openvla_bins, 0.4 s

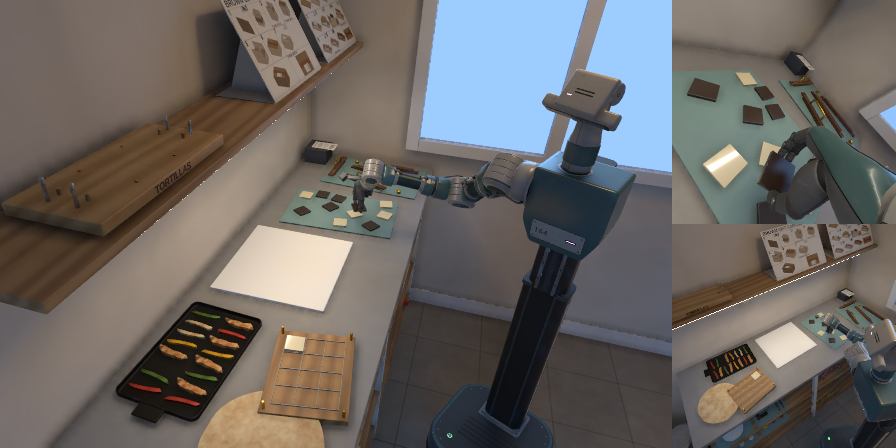R 89 -73 1850, -5 84 54, -14 -54 83, 47, tips 15 15 124, 24 77 125, 7 78 125, -10 41 57, -21 41 52. Base. Camera 1009, 3 -84 -53

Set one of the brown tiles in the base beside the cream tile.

107 166 66 131 100 113 87 128 128 128 128 128 128 128 128 128 128 129 127 128 128 128 128 128 128
